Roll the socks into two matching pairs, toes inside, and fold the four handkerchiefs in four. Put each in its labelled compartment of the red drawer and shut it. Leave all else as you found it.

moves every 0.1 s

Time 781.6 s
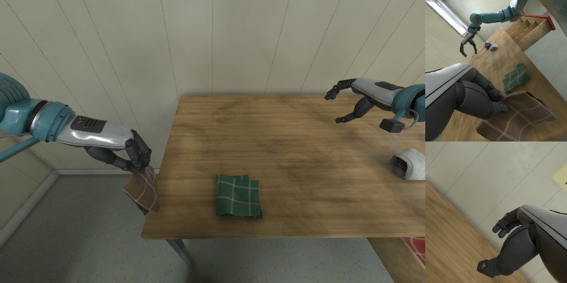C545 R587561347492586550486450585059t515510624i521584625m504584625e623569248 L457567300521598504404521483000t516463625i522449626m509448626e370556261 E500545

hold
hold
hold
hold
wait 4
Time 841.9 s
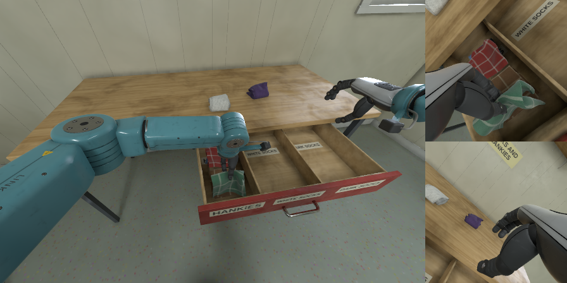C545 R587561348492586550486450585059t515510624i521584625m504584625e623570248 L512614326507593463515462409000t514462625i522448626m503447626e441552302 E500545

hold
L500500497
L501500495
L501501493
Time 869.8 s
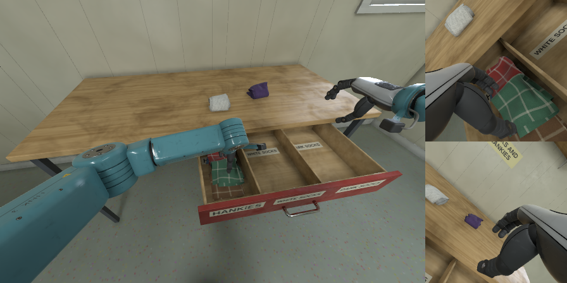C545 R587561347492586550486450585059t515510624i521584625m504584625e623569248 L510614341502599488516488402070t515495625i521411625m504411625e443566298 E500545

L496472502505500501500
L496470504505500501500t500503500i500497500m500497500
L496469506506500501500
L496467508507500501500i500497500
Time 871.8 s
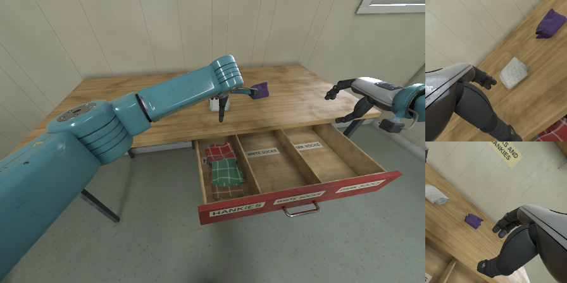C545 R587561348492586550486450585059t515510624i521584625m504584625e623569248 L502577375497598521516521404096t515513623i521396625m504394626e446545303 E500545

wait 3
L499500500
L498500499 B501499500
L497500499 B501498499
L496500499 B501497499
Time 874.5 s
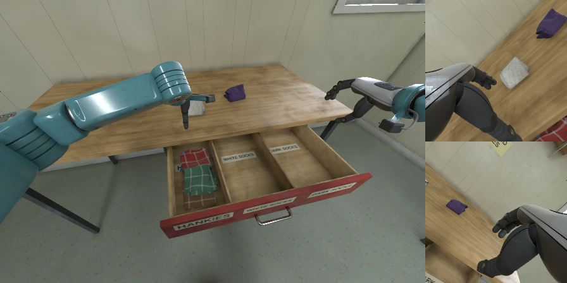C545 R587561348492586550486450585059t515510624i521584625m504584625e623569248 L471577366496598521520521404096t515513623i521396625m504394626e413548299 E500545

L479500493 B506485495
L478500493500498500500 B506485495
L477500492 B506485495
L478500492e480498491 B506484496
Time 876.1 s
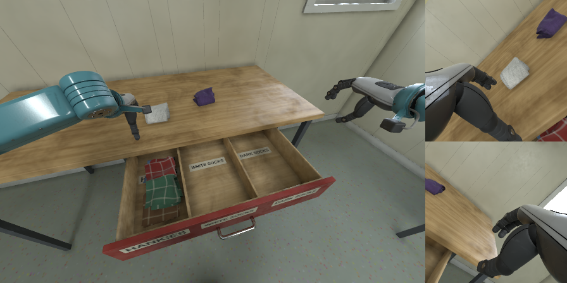C545 R587561347492586550486450585059t515510624i521584625m504584625e623569248 L434577352494598521526521406096t515513623i521396625m504394626e382548280 E500545

L482500493499499500500e487495486 B505487496
L483500493 B505487496
L483500493500499500500 B505488496
L484500494 B505489496
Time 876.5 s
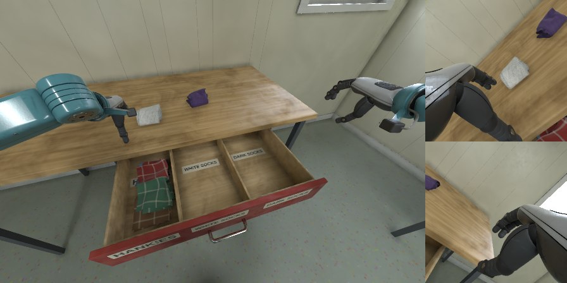C545 R587561347492586550486450585059t515510624i521584625m504584625e623569248 L427577349494598520527521406096t515513623i521396625m504394626e376547274 E500545

L485500494500499500500 B504490496
L486500493 B504490497
L487500494 B504491497
L488500495500499500500 B504491497
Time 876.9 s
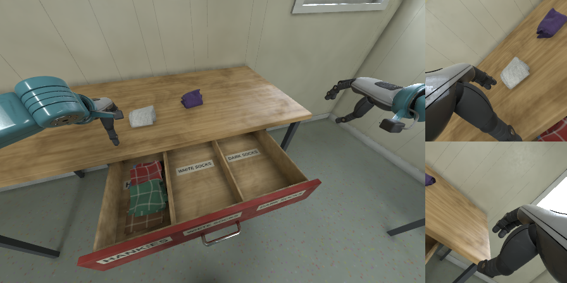C545 R587561347492586550486450585059t515510624i521584625m504584625e623569248 L420577346494598520528521406096t515513623i521396625m504394626e373546268 E500545

L489500495 B503492498
L490500495 B503493498
L490500496 B503494498
L492500497 B502494498
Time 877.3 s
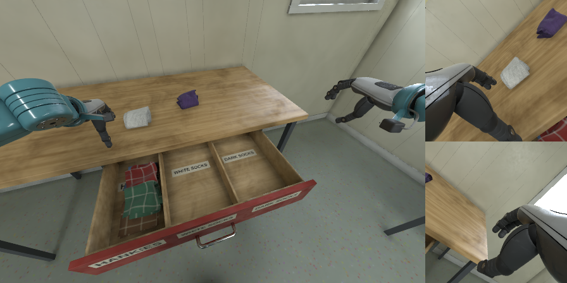C545 R587561347492586550486450585059t515510624i521584625m504584625e623569248 L416577344494598520529521407096t515513623i521396625m504394626e370546264 E500545

L493500498 B502495499
L494500497500499500500 B502496499
L495501498 B501497499
L497500499 B501497499
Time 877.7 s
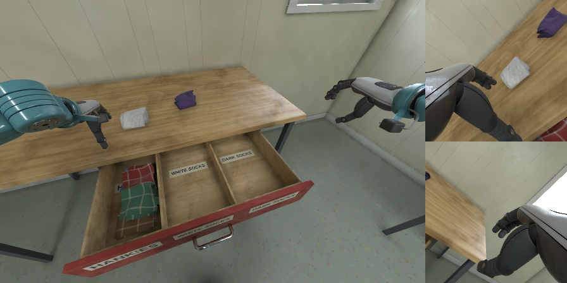C545 R587561347492587550486450585059t515510624i521584625m504584625e623569248 L414577343494598520530521407096t515513623i521396625m504394626e369545262 E500545

L498499499
hold
L499501499
hold
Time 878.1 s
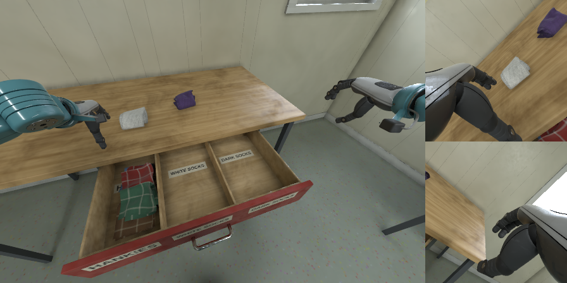C545 R587561347492586550486450585059t515510624i521584625m504584625e623569248 L413577343494598520530521407096t515513623i521396625m504394626e369545262 E500545

L500500500
hold
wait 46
Lt500501500i500496499m500499500
Lt501507497i500489495m500494497
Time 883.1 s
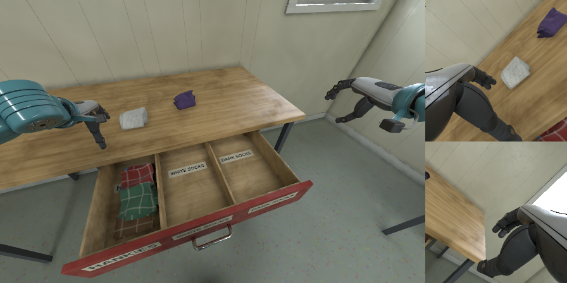C545 R587561347492586550486450585059t515510624i521584625m504584625e623569248 L413577343494598520530521407096t515514623i521394624m504394625e369545261 E500545

Lt499514492i500483490m500486492
Lt500519487i500480486m501482487
Lt500516487i500483486m501482486
Lt502510491i500490491
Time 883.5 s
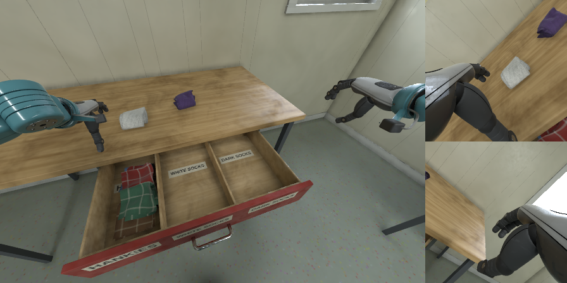C545 R587561347492586550486450585059t515510624i521584625m504584625e623569248 L413577343494598520530521407096t515533609i521372609m504374611e369545261 E500545

Lt499505495m500494495
Lt499502498
Lt499500500i500501501m500500501
L500500506t501498501i500502501m500501500
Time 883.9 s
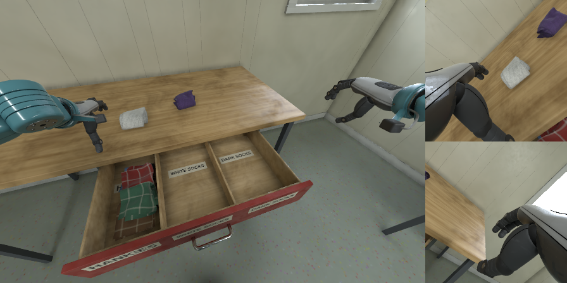C545 R587561347492586550486450585059t515510624i521584625m504584625e623569248 L413577343494598520530521407096t515536607i521371607m504370609e369545261 E500545

L500500515499500500500t501496503i500504502m500502501
L500500524499499500500t500499501i500501501
L500500528499499499500t500495503i500503502m500502501
L500500530498499499500t500500501i500500501m500501502
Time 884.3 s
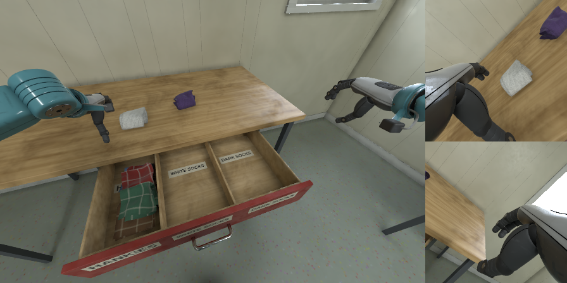C545 R587561347492587550486450585059t515510624i521584625m504584625e623569248 L413577353494598518531519407096t515532609i521374609m504373610e372546268 E500545

L499499532t500497502i500502501m500501500
L499499533499499500500t500491506i500506504m500504502
L499500533499499499500t500498503i500503504m500504504
L498500533499499499500t500499502i500502503e518497521
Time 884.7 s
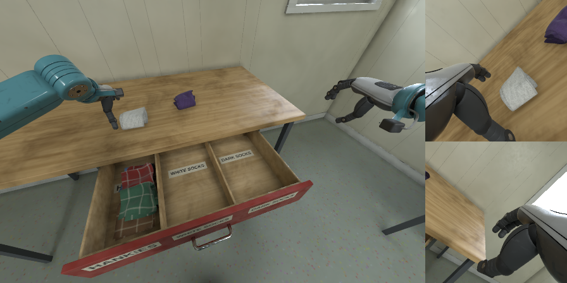C545 R587561347492587550486450585059t515510624i521584625m504584625e623569248 L413577367495599515532515407096t515527614i521377613m504376613e380547277 E500545

L497500532499499500500t500501500i500502502m500503504e519495521
L497502531498499500500t500499500
L497506530497499499500t500497502i500507504m500503501
L496511528497500498500t500489505i500511505m500505501
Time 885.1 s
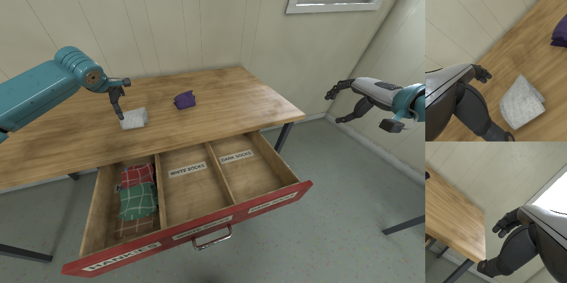C545 R587561347492587550486450585059t515510624i521584625m504584625e623569248 L411579380496599510534510406096t515526615i521382616m504379616e389546286 E500545

L496515525497500498500t500499501i500499500m500501500
L496517521497500499500t500497501i500502501m500503502
L496517519497500500500t500504498i500495498m500499501
L497512513t500496502i500503502m500501501
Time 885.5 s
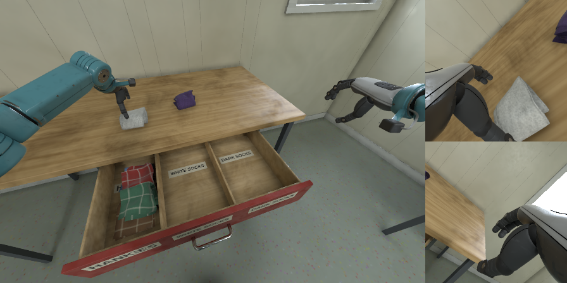C545 R587561347492587550486450585059t515510624i521584625m504584625e623569248 L410586389498600505533505406096t515523616i521383617m504381617e398547293 E500545

L499505506500500500500t500503499i500497499m500499500
hold
hold
L500502500
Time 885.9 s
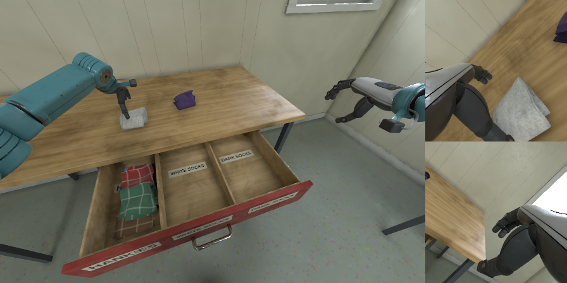C545 R587561347492586550486450585059t515510624i521584625m504584625e623569248 L410587390498600505533505406096t515525616i521381616m504381617e400547294 E500545

L500507501499500500500
L500513501498500499500t500499500i500501500m500500501
L500517501498500499500
L500517501498500499500
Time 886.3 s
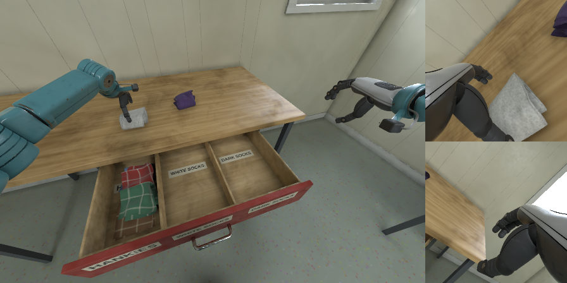C545 R587561347492587550486450585059t515510624i521584625m504584625e623569248 L410592390499600502533502406096t515524616i521382616m504381618e402549294 E500545

L500516502498500499500
L500516502498500499500t500499501i500501501m500502501
L500514501t500497502m500503501
L500510500t500499501
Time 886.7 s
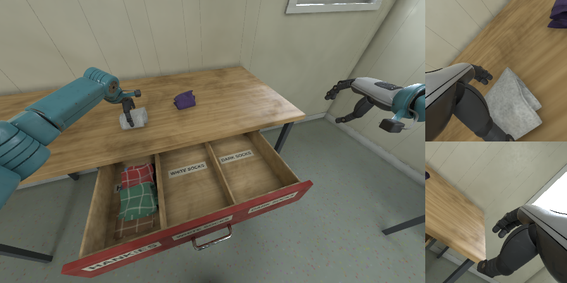C545 R587561347492587550486450585059t515510624i521584625m504584625e623569248 L410598391500600500533500406096t515523617i521383617m504383619e405551296 E500545

L499508500t500499500
L499508500t500497501i500502501m500502501
L500509500t500499501m500501501
L500508500t500499501i500502501
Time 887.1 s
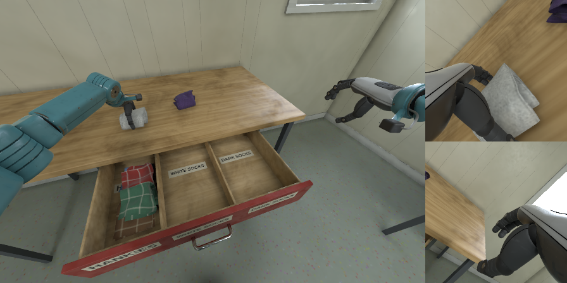C545 R587561347492586550486450585059t515510624i521584625m504584625e623569248 L410602391500600500533500406096t515521618i521384618m504384620e405553295 E500545

L500505500t500501500
Lt500499500m500501500
Lt500497501i500502501m500502500
Li500503502m500503502
Li500501500m500501500
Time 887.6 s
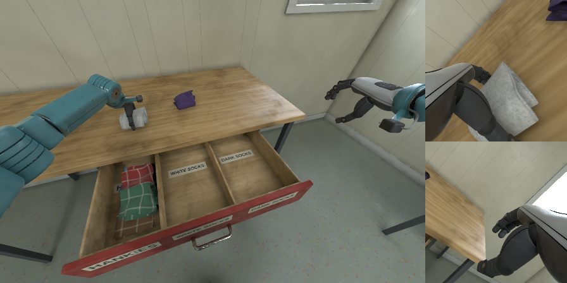C545 R587561347492586550486450585059t515510624i521584625m504584625e623569248 L410603391500600500533500406096t515519619i521387619m504386620e405553295 E500545

L500499500t500498501i500501500m500501500
Lt500502500i500499500m500499500
Lt500499500i500501501m500500501
Lt500498500i500502501m500501501
Lt501500500i500499500m500499500
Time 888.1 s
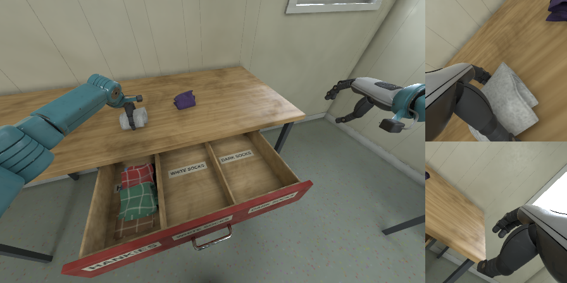C545 R587561347492586550486450585059t515510624i521584625m504584625e623569248 L410603391500600500533500406096t515517620i521388620m504387621e405553295 E500545

Lt500498501i500501500m500501500
Lt500502500i500500501m500502501
Li500501500m500501500
Lt500498501i500503501m500501501
Lt500499501i500502501
Lt500497501i500502501
Lt500497501i500502501m500501500
Lt500501500i500499500m499500500
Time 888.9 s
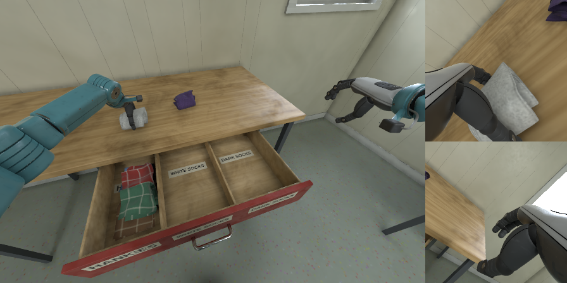C545 R587561347492586550486450585059t515510624i521584625m504584625e623569248 L410603391500600500533500406096t515513621i521392622m504389623e405553295 E500545

Lt500498500i500501500m500501500
Lt500497501m500501501
Lt501500500i501500500m500499500
Lt500498501i500501501m500501500
L500499500t500500501m500504502
Li500503502
Lt500499500i500501500m500501500
